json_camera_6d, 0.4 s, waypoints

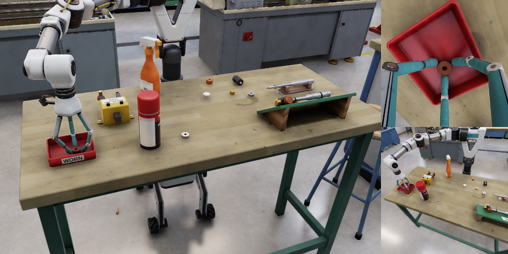R -389 72 1192, -3 84 54, 62 -40 67, 32, tips 0 -22 199, 19 11 200, -20 12 199. Base. Camera 1714, 3 -84 -54
{"arm": {"position": [-0.389, 0.072, 1.192], "rotation": [-0.781, -0.352, 0.515, 0.624, -0.404, 0.669], "gripper": 0.032, "thumb": [0.000, -0.022, 0.199], "index": [0.019, 0.011, 0.200], "middle": [-0.020, 0.012, 0.199]}, "base": [0.000, 0.000, 0.000]}

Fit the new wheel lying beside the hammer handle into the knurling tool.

{"arm": {"position": [-0.373, 0.023, 1.177], "rotation": [-0.828, -0.318, 0.462, 0.560, -0.430, 0.708], "gripper": 0.046, "thumb": [0.000, -0.029, 0.199], "index": [0.026, 0.015, 0.200], "middle": [-0.025, 0.014, 0.199]}, "base": [0.000, 0.000, 0.000]}
